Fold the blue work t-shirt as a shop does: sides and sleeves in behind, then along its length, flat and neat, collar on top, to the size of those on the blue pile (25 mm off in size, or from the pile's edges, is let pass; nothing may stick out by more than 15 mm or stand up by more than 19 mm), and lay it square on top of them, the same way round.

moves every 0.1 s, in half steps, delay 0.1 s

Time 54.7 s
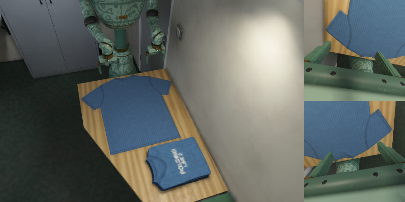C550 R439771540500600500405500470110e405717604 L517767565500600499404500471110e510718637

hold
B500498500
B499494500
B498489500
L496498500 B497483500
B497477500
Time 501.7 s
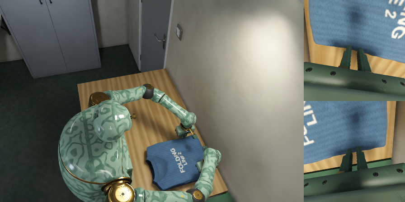C550 R589822384500600500595500530012e553747323 L565822441500600500405500470016e503749476

R527506510 L552506513
R516522506 L532522507
R505534502500500500500 L510536502
R500532500 L499532503
R498524501 L498524501
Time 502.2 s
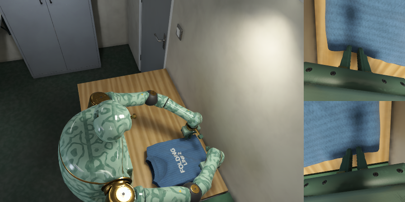C550 R594827386499600500595501530012e551750331 L574827443499600500405499470016e508752466

R499512498
L498508501
hold
hold
hold
R500504500 L498504501
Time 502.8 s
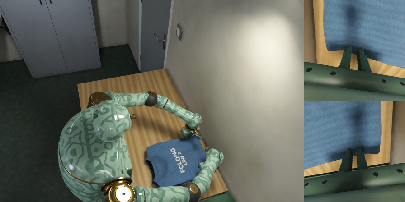C550 R594828386500600501595500530012e551752332 L574828443500600500405500470016e508753466

R500480500 L498480501
R498456501500500500540e513470485 L500458500500500500536
R498460501500500500540 L504460498
R499482503500500500534 L506480499
R500496504 L511496499
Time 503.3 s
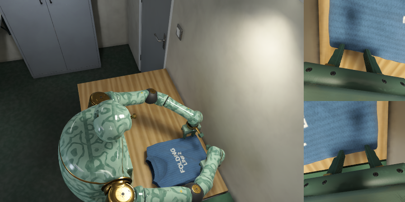C550 R594822386500600500595500530052e553747329 L574822444500600500405500470052e508750468

R500504504 L511506499
R499520503 L504522500
R498536501 L500534500
R498534501 L500532500
R500524500 L500524500
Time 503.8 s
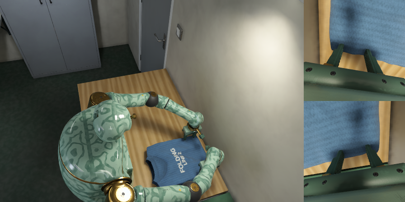C550 R594827387500600500595500530054e551750332 L576827443500600500405500470052e509752464

R498512501500500500500 L498512501
hold
L500510500
R499508498
hold
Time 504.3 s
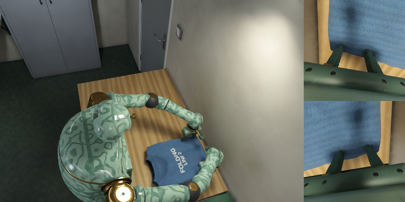C550 R594828387500600500595500530054e551751333 L576828443500600500405500470052e509753463

hold
hold
R500492500 L498492501
R500476500498502501507 L498478501499500503507e502482510
R498468501 L499468498
R493462499498500501510 L496462495500500500513
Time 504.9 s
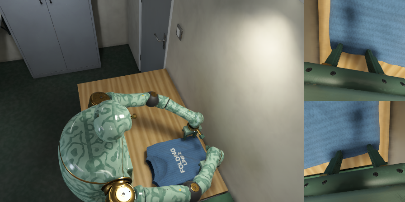C550 R594825387500600500595500530061e551750332 L576825444499600500405499470059e509752464

R490456498 L493456494
R489454501501500502511 L490454494500500500511
R486454502 L489454490
R482454500500500500511 L487454486499500503512
R478456499e509468482 L483456484
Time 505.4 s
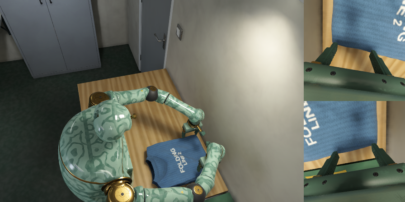C550 R591814387499600500595501530093e554744328 L574814442500600500405500470092e508745469

R474460501500500500510 L480460481500500500511
R472466502 L480466481
R472470502499500503507 L479470479500500500507
R472478502 L480476481
R477482502500500500500 L483484484
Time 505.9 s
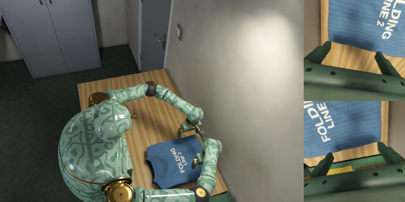C550 R584804388499600500596501530110e555737323 L569804437500600500405500470110e507740474

R487490500 L489492490
hold
hold
R498500501
hold
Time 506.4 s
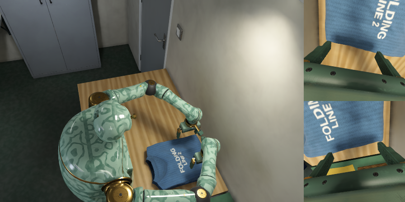C550 R582803388500600500596501530110e556735321 L567803435500600500405500470110e507738475

hold
R488494497 L491492495
R478490495 L481488492
R470488492 L473488489
R467492491 L467492487
R467494491 L467494487
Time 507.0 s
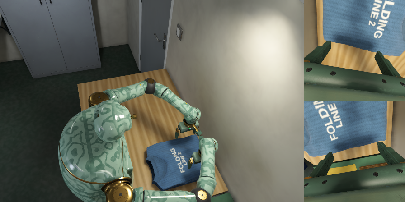C550 R578801387500600500595500530110e556734319 L564801433500600500405500470110e506737477

R468494489 L468496489
R471496490 L471496490
R475496494 L476496491
R486496498 L487496495
hold
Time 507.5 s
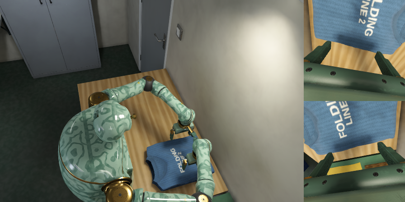C550 R570800385500600500596500530110e556732315 L556800431500600500405500470110e503736480

R499500498
hold
R497498499 L496498500
R491492495 L488492499
R481484489 L480484500
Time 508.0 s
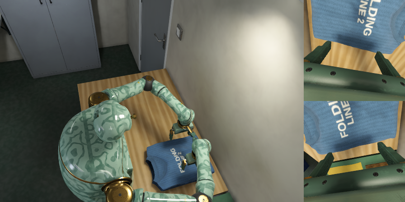C550 R569800384499600500596501530110e556732314 L555799430500600500405500470110e503736481

R474478483 L471478500
R471474481 L464474499
R470472479500498500500 L462472498
R467470478 L460470499
R465468477500500500500 L456468501
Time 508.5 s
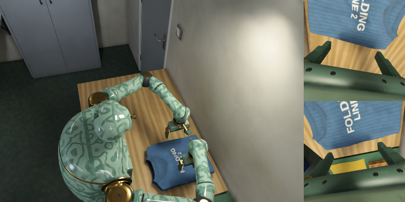C550 R563794380500600500595500530110e556728309 L547794430500600500405500470110e500731485

R464468475 L453468500499502503500
R463468473 L455466499
R461468474 L454466497
R464468475 L455468499500500500500
R465468477 L458470500
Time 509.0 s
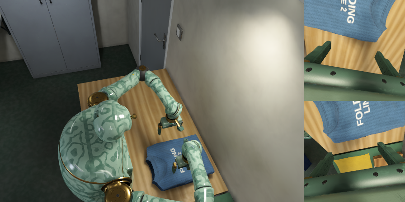C550 R553785374500600501595499530110e554721301 L535785430500600500404500471110e494725490

R467472478 L460472499
R471474481 L464474499
R476478482 L471476498
R481482487 L476482500
R488488493 L485490501
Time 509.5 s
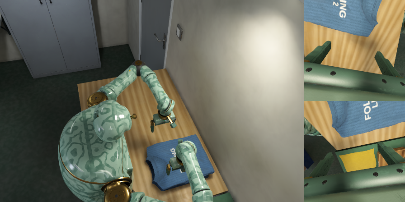C550 R545778368500600500595500530110e552715296 L526778430500600500404500470110e489719494

hold
hold
hold
hold
hold
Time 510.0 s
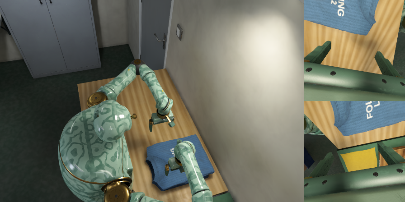C550 R544777367500600500595500530110e552714295 L524777431500600500404500470110e489718494

hold
hold
hold
hold
hold
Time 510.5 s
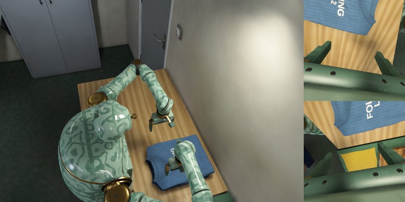C550 R544777367500600500595500530110e552714295 L524777431500600500404500470110e489718494

hold
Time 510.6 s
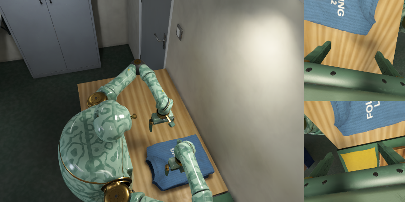C550 R544777367500600500595500530110e552714295 L524777431500600500404500470110e489718494

hold
hold
hold
hold
hold
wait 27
done
